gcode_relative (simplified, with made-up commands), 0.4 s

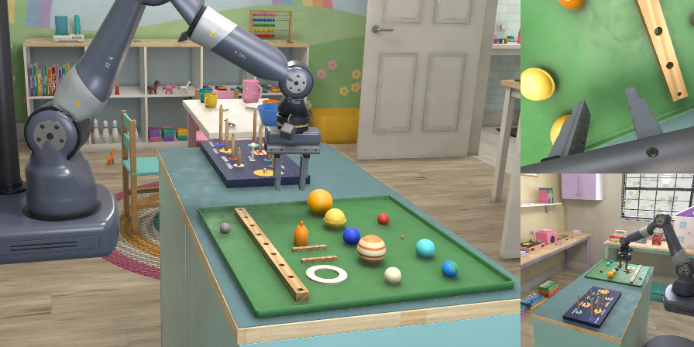R 528 -117 96, 0 3 -100, -99 15 0, 42. Base. Camera 104 -1400 523, 26 92 -29, 97 -26 3

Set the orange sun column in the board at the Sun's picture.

G91 G1 X-7.3 Y-76.2 Z-7.4 A-1.2 B0.3 C10.6 S41.6
